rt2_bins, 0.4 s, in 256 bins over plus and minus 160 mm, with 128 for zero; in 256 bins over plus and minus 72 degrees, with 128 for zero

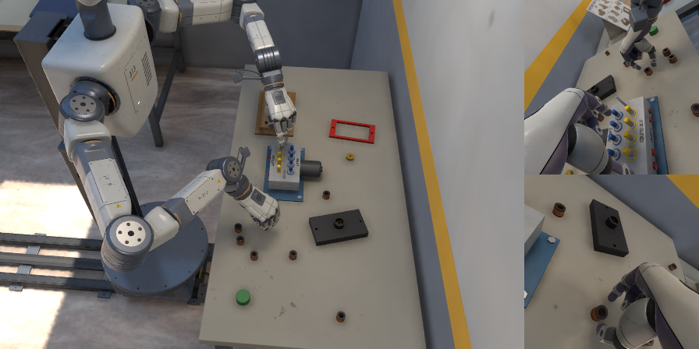R 512 -216 38, 0 0 -100, 98 -17 0, 20, tips 15 22 124, 15 71 125, 6 43 74, -10 40 66, -21 39 60. L 507 31 136, 6 -13 -99, -47 87 -14, 57, tips 15 3 125, 15 -93 127, 6 -44 74, -10 -40 66, -21 -39 59. Base. Camera 628 -946 1144, -11 63 -77, 99 17 0

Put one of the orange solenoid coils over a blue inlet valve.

0 129 130 116 128 128 128 202 128 128 128 128 128 128 128 128 128 128 128 128 128 128 128 85 95 89 135 132 150 172 128 117 128 128 140 128 128 128 128 128 128 128 128 128 128 128 128 128
